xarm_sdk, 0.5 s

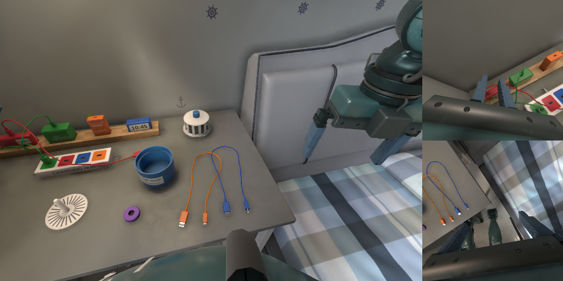R 369 -193 996, 0 0 -100, 0 -100 0, 110. L 466 680 955, 77 8 -63, -21 -90 -37, 23. Base. Camera 111 11 1249, 71 10 -69, 14 -99 0
right.set_servo_cartesian([369.2, -192.9, 996.4, 180.0, 0.0, 0.0])
right.set_gripper_position(850)
left.set_servo_cartesian([466.4, 680.1, 955.0, -149.2, -43.1, -35.2])
left.set_gripper_position(181)
base.move(0.0, 0.0, 0.0)

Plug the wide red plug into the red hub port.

right.set_servo_cartesian([369.3, -192.7, 996.1, 180.0, 0.0, 0.0])
left.set_servo_cartesian([491.8, 615.5, 978.3, -124.1, -28.5, -79.4])
base.move(0.0, 0.1, 0.0)
